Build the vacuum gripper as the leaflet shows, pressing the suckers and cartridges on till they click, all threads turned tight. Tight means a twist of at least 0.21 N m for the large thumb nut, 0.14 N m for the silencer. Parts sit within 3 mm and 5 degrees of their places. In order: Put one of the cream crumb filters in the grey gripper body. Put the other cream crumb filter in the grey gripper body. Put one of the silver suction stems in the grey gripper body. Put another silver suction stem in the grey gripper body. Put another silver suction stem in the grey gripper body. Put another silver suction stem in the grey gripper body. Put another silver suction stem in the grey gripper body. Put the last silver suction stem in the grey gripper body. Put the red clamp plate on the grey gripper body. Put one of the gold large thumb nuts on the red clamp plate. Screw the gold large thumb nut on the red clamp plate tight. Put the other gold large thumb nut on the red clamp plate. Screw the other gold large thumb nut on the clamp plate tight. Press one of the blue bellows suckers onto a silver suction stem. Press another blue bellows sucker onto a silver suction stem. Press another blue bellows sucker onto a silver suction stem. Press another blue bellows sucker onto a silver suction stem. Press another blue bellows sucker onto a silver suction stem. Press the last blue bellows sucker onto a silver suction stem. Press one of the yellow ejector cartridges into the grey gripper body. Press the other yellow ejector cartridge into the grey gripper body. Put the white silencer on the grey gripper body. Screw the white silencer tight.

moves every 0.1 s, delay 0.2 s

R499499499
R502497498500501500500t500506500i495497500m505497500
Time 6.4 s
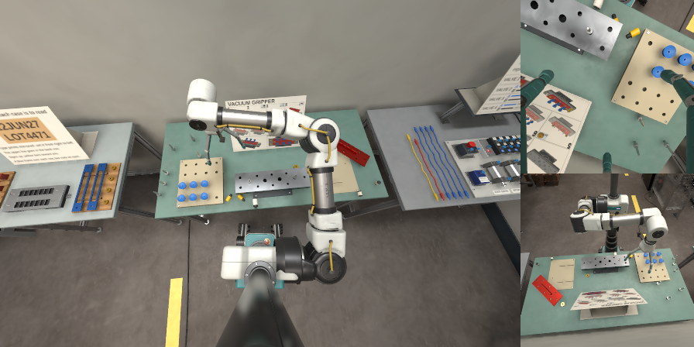C569 R458671351500600500400500502175t500404700i583548700m417548700e545613325

R507494498500503500500t500512500i490494500m510494500
R516493497500507500500t500512500i490494500m510494500
R527494495500511500500t500511500i491495500m509495500
R538497494500515500500t500511500i490495500m510495500
R547500493500518500500t500511500i490495500m510495500e548495495
R552503492500520500500t500511500i491495500m509495500
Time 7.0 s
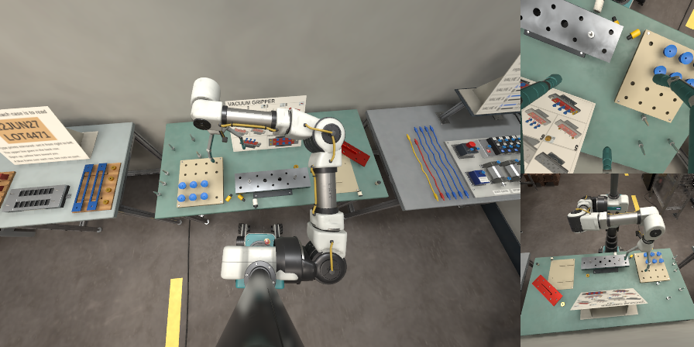C569 R463670350500600500400500508152t500418700i572541700m428541700e550613325

R554505492500521499500t500511500i491494500m509494500
R555507491499521499500t500511500i491494500m509494500
R555507492499522499500t500511500i490494500m510494500
R555508492500522500500t500511500i490494500m510494500e554503484
R555509492500522500500t500511500i490494500m510494500e554503481
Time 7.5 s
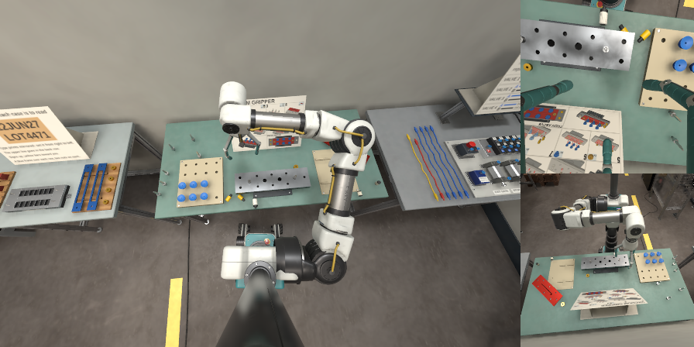C569 R483671348500600500406500534116t500436700i556532700m444532700e570611322

R555509492500521500500t500511500i490494500m510494500e552504479
R555509491499521499500t500512500i490494500m510494500e550506478
R555510492499521499500t500512500i490494500m510494500e549508476
R554510492499522499500t500512500i489494500m511494500
R554510492500522499500t500512500i489494500m511494500
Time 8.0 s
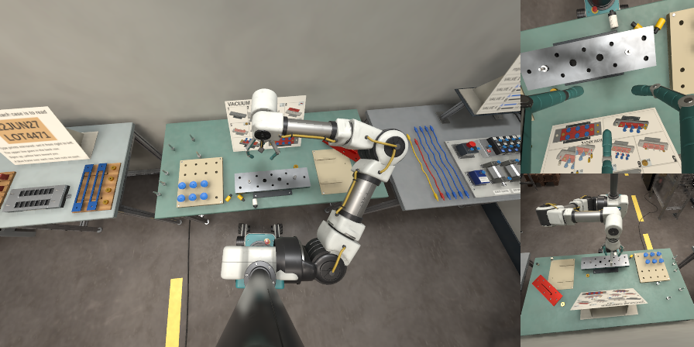C569 R505675345499600500421499561080t500454700i541523700m459523700e592612314

R555511492500522499500t500513500i489494500m511494500
R555511492500522500500t500506500i490494500m510494500
R555511492500521500500t500505500i495497500m505497500
R555512492500521500500t500503499i498499499m503499499e542516464
R555512491500521499500t500509498i492496497m508496497
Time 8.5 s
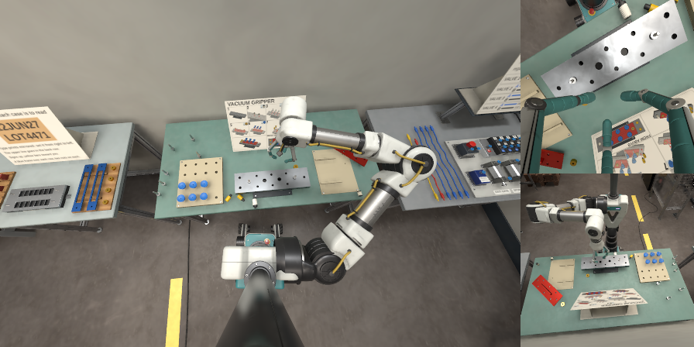C569 R528679342500600500443500582042t500473700i524514700m476514700e610617303

R555512492500522499500t500501500i499499500m501500500
R555512491500522499500i500500501m499500501
R555512492500522499500t500496501
R554512492500521499500
R554512492500521499500e528522459
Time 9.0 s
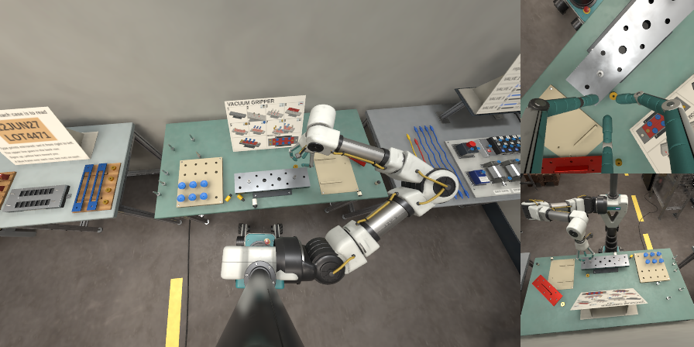C569 R550685340499600500470500595033t500477699i520511699m480512699e626624289

R554513492499521500500e525521459
R555513492500522500500
R555513492500522500500
R555514492500522499500
R555514492500522499500
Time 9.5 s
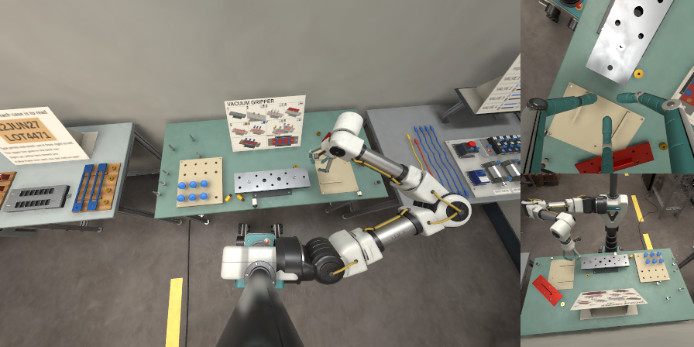C569 R573690337499600500499500600035t500476700i521512700m479512700e637633273

R555514492500522499500
R555514492500521499500
R555514491500521499500
R555514492500521499500
R555515492500522499500
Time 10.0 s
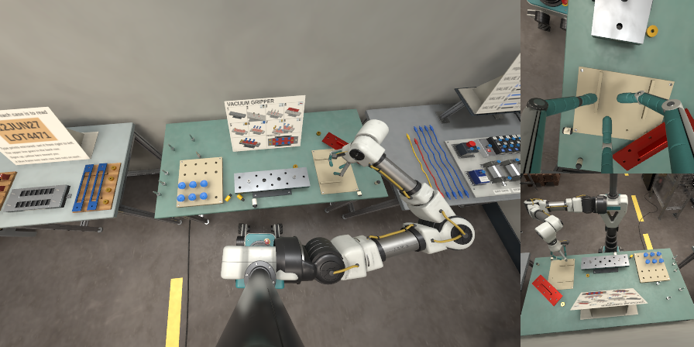C569 R595697334499600500530500595035t500476700i521512700m479512700e643642258

R555515492500522499500
R555515492500522499500
R555515492500522499500
R555515492500521499500
R555516492500522499500
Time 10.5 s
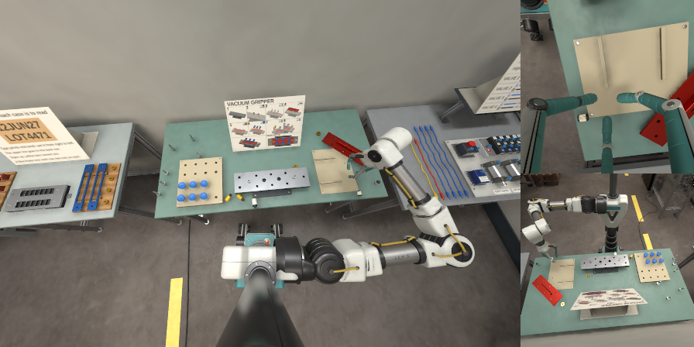C569 R618703332499600500557501582035t500476700i521512700m479512700e645649246

R555517492500522499500
R555518492500522499500e499509485
R556519492501521499500e499508488
R555520491500521499500e499507491
R552520492500520499500e499505494
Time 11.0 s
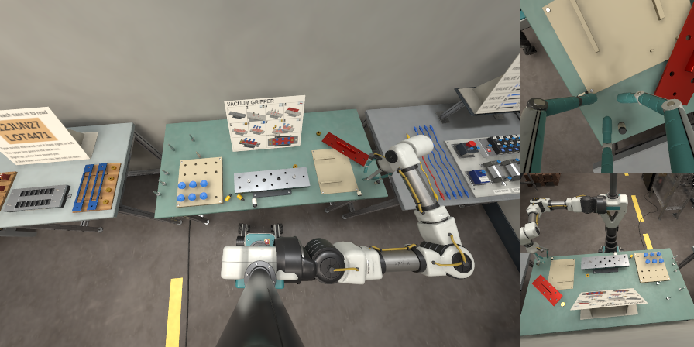C569 R640710329499600499579501561035t500476700i521512700m479512700e645653238

R546521492500518499500
R536519494501515499500
R525517496501510499500
R514511497501506499500
R506506498
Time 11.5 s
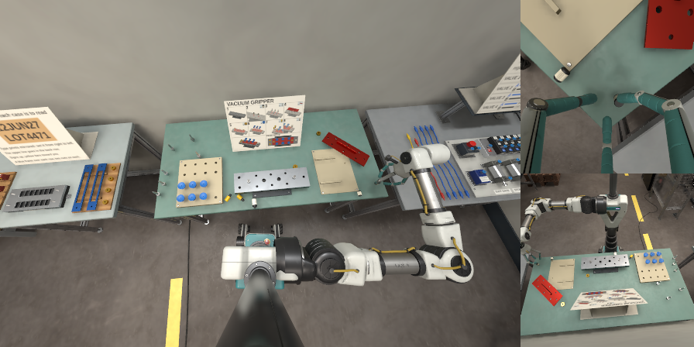C569 R661719326499600499593501538035t500476700i521512700m479512700e645654235

hold
hold
hold
hold
hold
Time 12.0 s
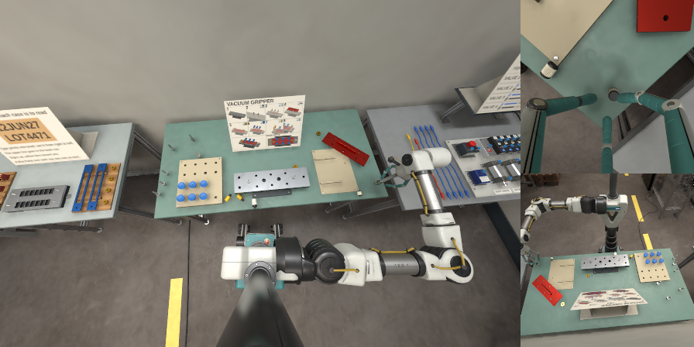C569 R665722326500600500594500533035t500476700i521512700m479512700e645655235

R498497499
R497497499
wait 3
R499497499500498500500
R499497500500495500500
R500498502500490500500
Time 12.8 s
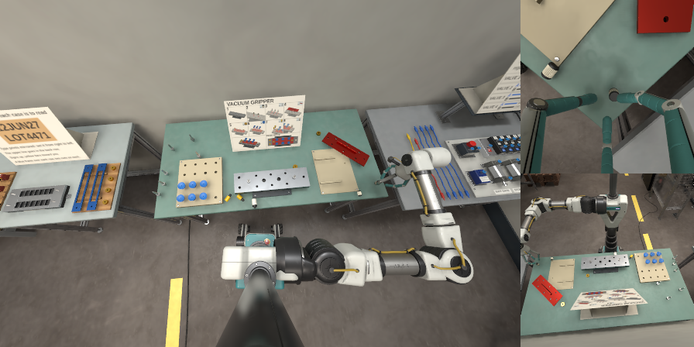C569 R664722326500600500594500533035t500476700i521512700m479512700e645655235

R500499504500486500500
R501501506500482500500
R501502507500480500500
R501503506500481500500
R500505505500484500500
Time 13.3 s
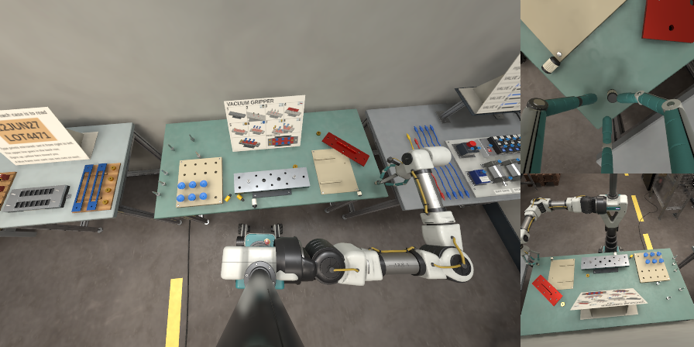C569 R665722327500600500589500546035t500476700i521512700m479512700e645654236

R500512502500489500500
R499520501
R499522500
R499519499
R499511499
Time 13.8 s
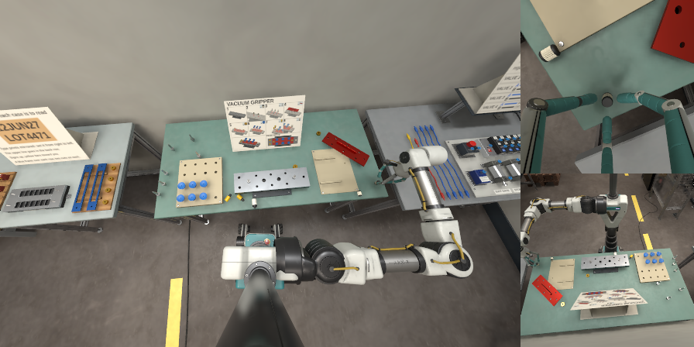C569 R665726329499600500578501563035t500476700i521512700m479512700e645654238

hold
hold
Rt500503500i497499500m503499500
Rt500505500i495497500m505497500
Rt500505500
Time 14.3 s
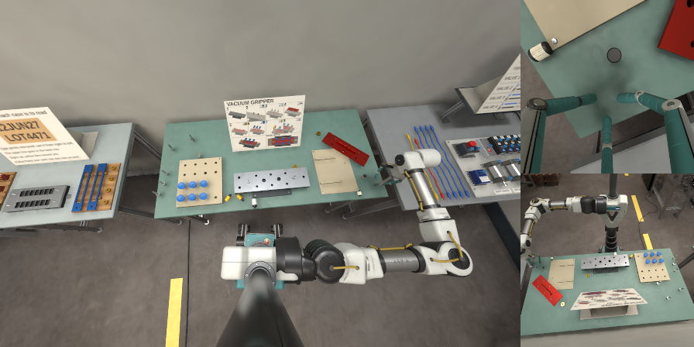C569 R665731329500600500578500563035t500476700i521512700m479512700e645654239

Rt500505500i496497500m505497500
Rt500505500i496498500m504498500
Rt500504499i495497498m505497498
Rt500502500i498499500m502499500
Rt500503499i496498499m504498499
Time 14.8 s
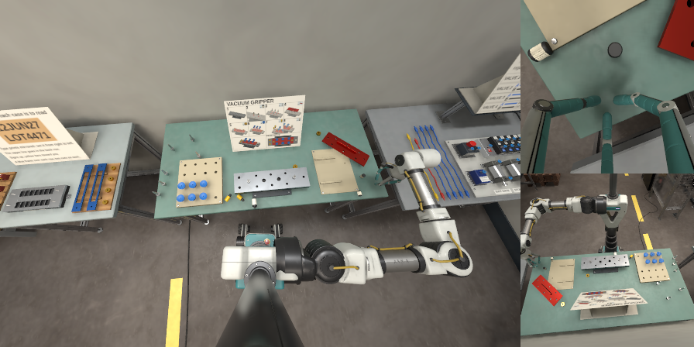C569 R665731329500600500578500563020t500483699i514508700m486508700e645654238

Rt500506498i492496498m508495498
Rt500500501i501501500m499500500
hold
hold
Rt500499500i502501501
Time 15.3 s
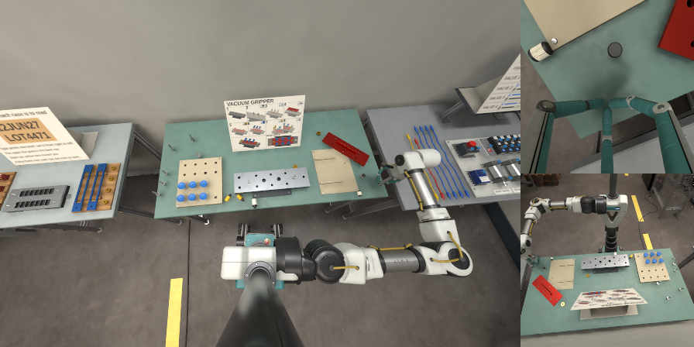C569 R665731329500600500578500563005t500489698i507504698m493504698e645654238

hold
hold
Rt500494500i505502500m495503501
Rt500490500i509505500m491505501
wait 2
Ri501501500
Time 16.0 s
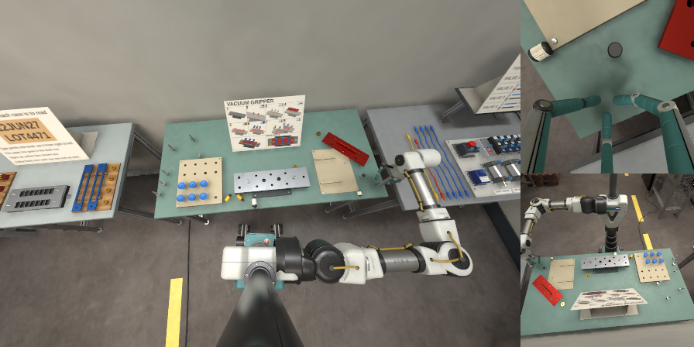C569 R665731329500600500578500563026t500480700i517509699m483509700e645654238

hold
R499496499
R499491499
R499484499
R498477499
R498475499
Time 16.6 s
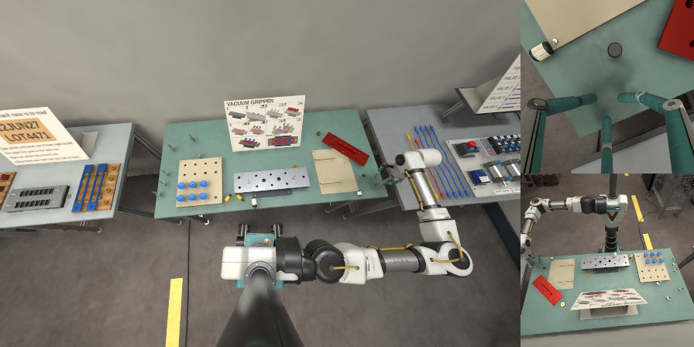C569 R665730329500600500578500563036t500476700i521512699m479512700e645654238

R499477499
R499483499
hold
hold
hold
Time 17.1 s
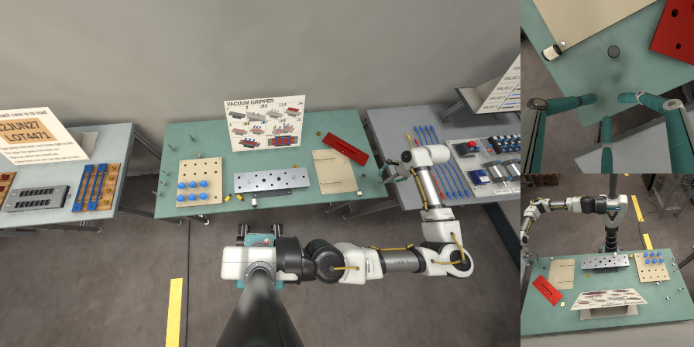C569 R665722329500600500578500563036t500476700i521512699m479512700e645653238

hold
R498496505500498499500
R498494511501495499500
R498493516502489498500
R499493515503484498500
R500494512503480497500
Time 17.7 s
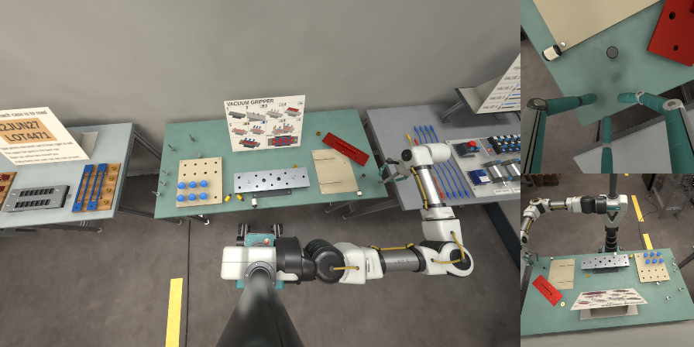C569 R665721331500600500576500565036t500476700i521512699m479512700e645653240

R500494509503477496500
R501495506504476496500
R501496504504475496500
R501497502503475495500
R501497501503475495500
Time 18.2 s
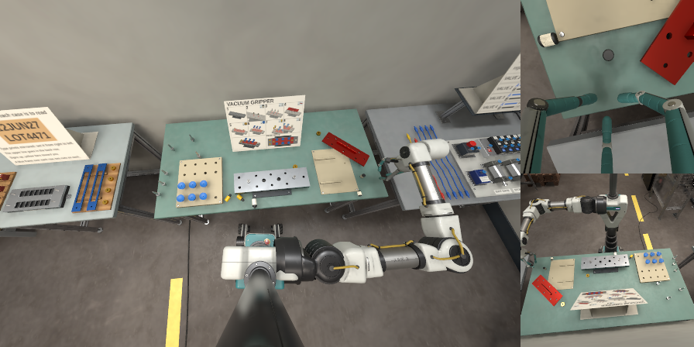C569 R666719336503600504556494582036t500476700i521512699m479512700e645652242

R501498500503475495500
R501498499503475495500
R502498498502475494500
R501498498502475494500
R501498498502476493500
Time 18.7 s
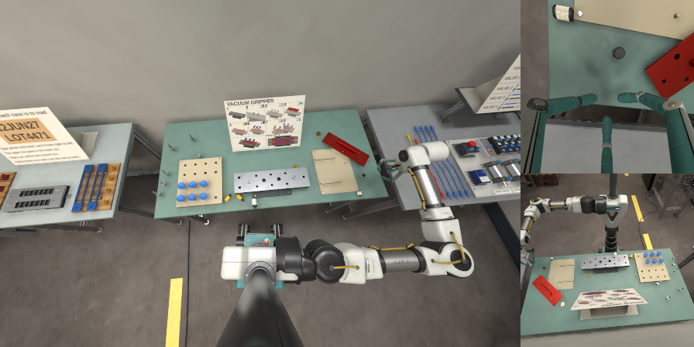C569 R667719337507599511524488596036t500476700i521512699m479512700e645653238

R502498497502476493500
R502499496501476493500
R502499496501475493500
R502499496501475493500
R501499495501476492500
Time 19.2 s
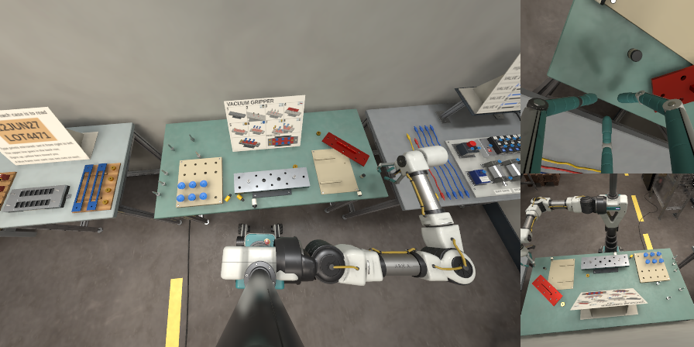C569 R668719337512598516489485598036t500476700i521512699m479512700e645654234

R501499495501476492500
R502499495500476491500
R502499495500476491500
R502499495500476491500
R502500494500476491500
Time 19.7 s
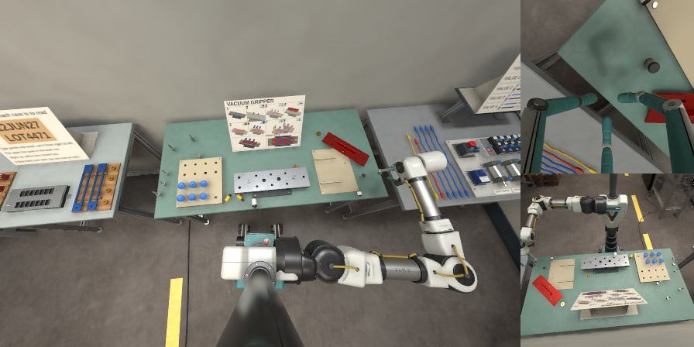C569 R670719336516596522455487588036t500476700i521512699m479512700e644654229

R502500494500476491500
R502500493500477490500
R502499493500477490500
R502500493499477490500
R502500493499477490500
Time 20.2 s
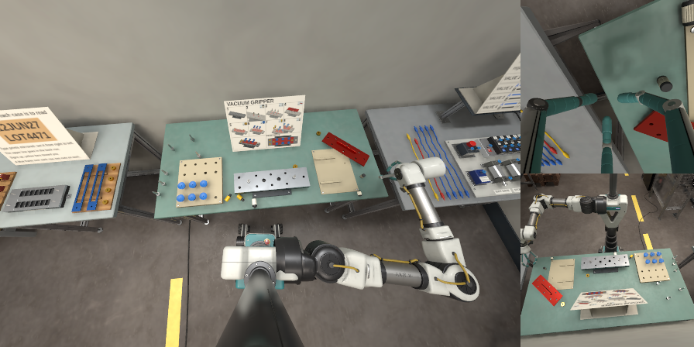C569 R671719335519594528427495568036t500476700i521513699m479512700e644655223

R503500493499477489500
R502500492498477489500
R502500492498477488500
R502500492498477488500
R503501492498478488500
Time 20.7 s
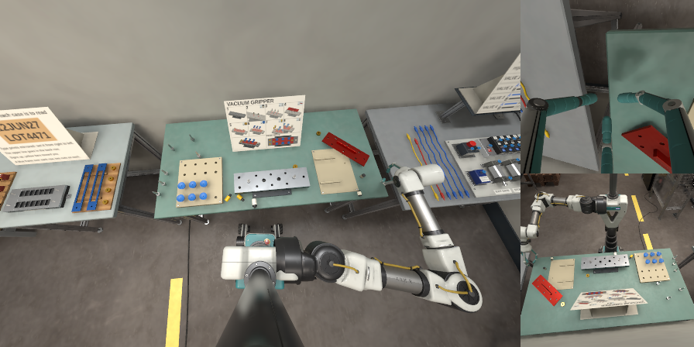C569 R673720333523591533409508541036t500476700i521512699m479512700e643654217

R503501491498478488500
R503501491498478488500
R503501490498478487500
R503501490497478487500
R503501489497478486500e494527484
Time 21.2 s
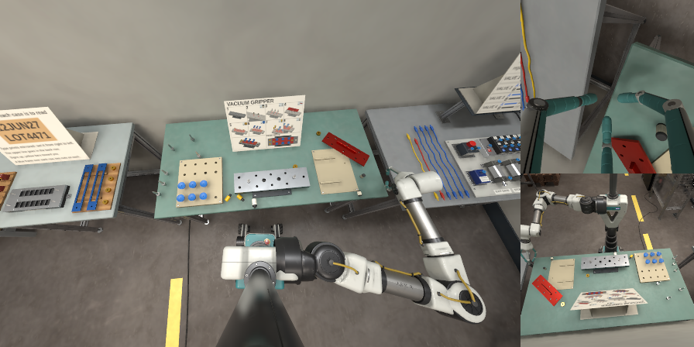C569 R675720330527588538404525511036t500476700i521513699m479512700e641653211

R502501490497478486500e492539485
R503501489497478486500e492536484
R503503489496478486500e492520484
R503502488496479486500e493506484
R503503487496480486500
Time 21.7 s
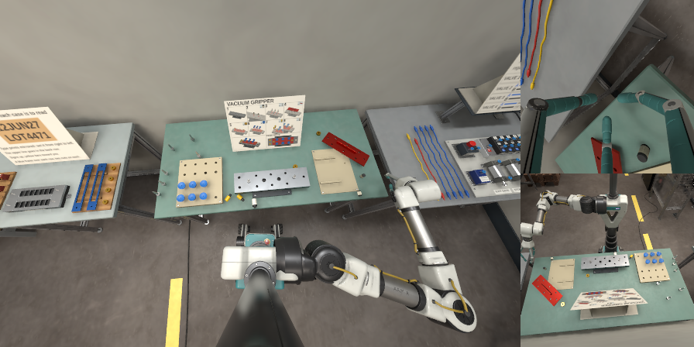C569 R677721327531585544411542481036t500476700i521513699m479512700e638661204

R504502486496480485500
R504503484496480485500
R504503483496480485500
R505503481496481485500e489499477
R505504480496483486500
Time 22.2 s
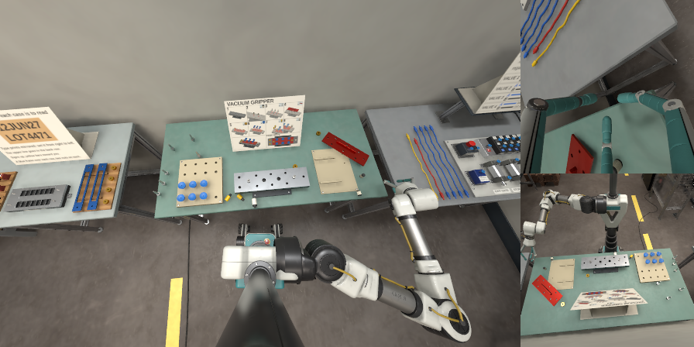C569 R679723322534581548431556455036t500476700i521513699m479512700e635662197

R505505479497487489500
R504504480498491492500
R503502486499495496500
R501500492
hold
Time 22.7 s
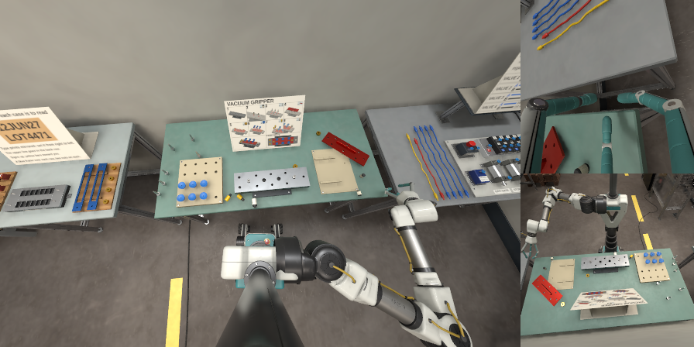C569 R682725315537577552453564439036t500476700i521513699m479512700e631661189

R499499499
hold
hold
R496491502498499500500
R492483506496498501500e506495509
R483477514491496503500
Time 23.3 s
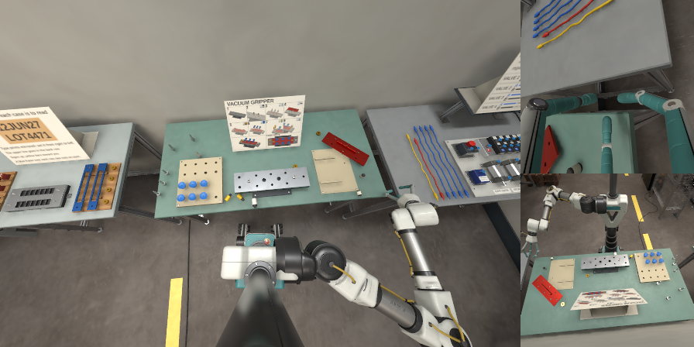C569 R682725313537577552456564437036t500476700i521513699m479512700e630660187

R475476522486494505500
R467480528481492507500
R462485532479491509500
R460490533478490510500
R459494534478489510500
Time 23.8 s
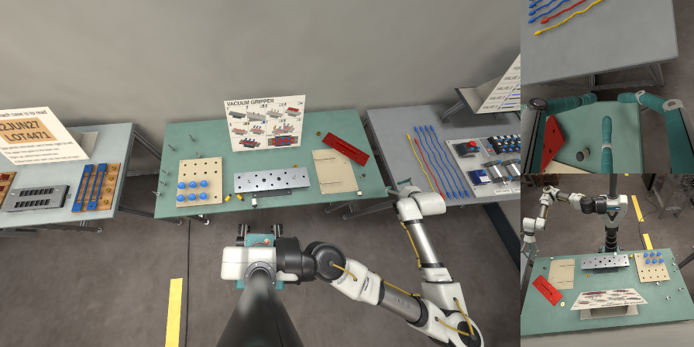C569 R676718318531584544457553427036t500476700i521513699m479512700e635655196

R459497534478489510500
R459501534478489511500
R460504533480489511500
R463507530482490511500
R471510523486492509500
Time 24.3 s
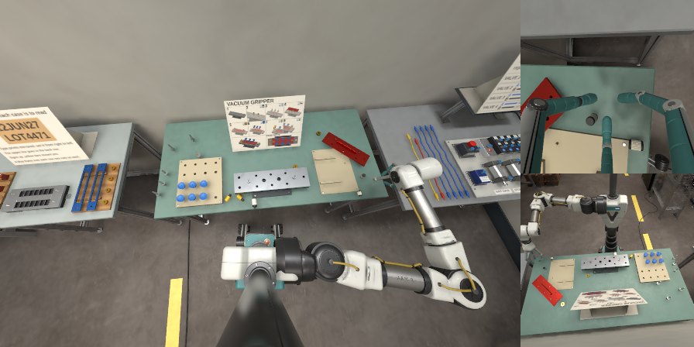C569 R659717330513597519464523410036t500476700i521513699m479512700e644651224

R479511516490494506500
R488508508494497504500
R494504503
hold
hold
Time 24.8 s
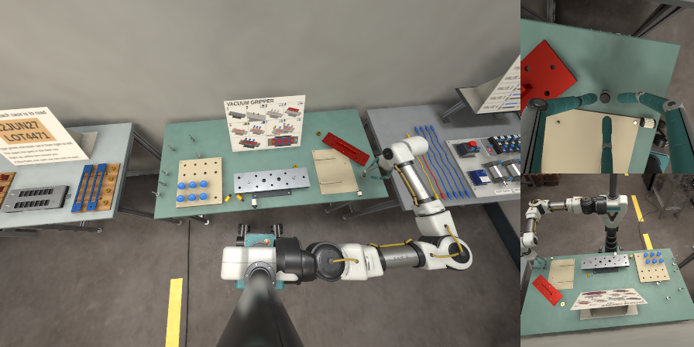C569 R647721337501600501472501404036t500476700i521513699m479512700e645652244

hold
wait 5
R501504499
R502510500
R502517501
R501520501
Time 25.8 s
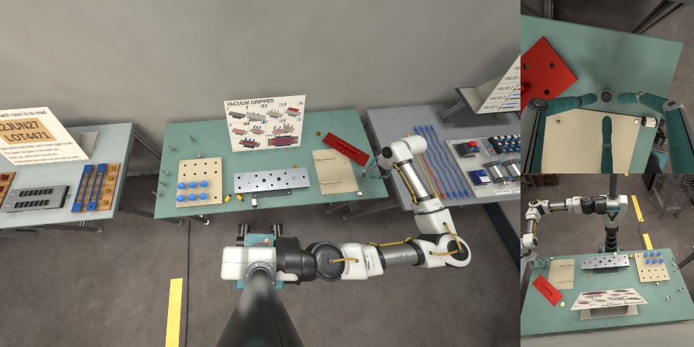C569 R647722338500600500472500404036t500476700i521513699m479512700e645652245

R500519500
R499515499
R499509499
hold
hold
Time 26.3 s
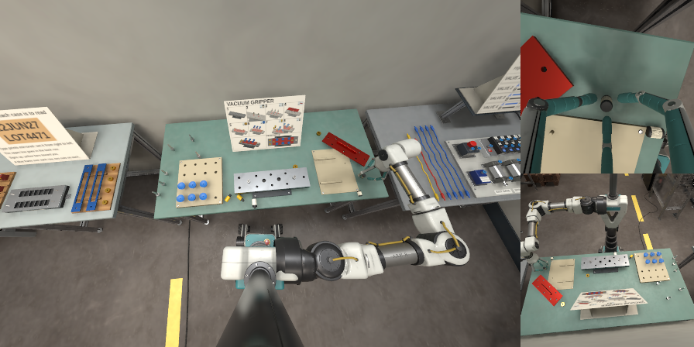C569 R648730338500600500472499404036t500476700i521513699m479512700e644653246

Rt500503500i498498500m504498500
Rt500505500i493496500m506497500
Rt500505500i496497500
Rt500505500i496498500m505497500
Rt500501500i499500500m502499500
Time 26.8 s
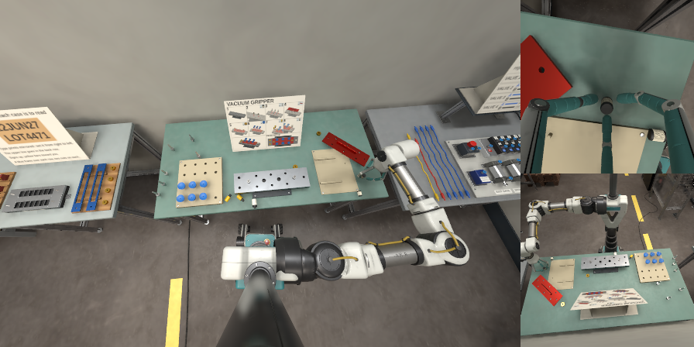C569 R647731338500600500472500404030t500478700i519511699m482510700e644653246

Rt500505498i493496498m507496497
Rt500502500i498499500m502499500
Rt500502499i498499499m503498499
Rt500505499i494497498m507496498
Rt500507498i491495497m510494496
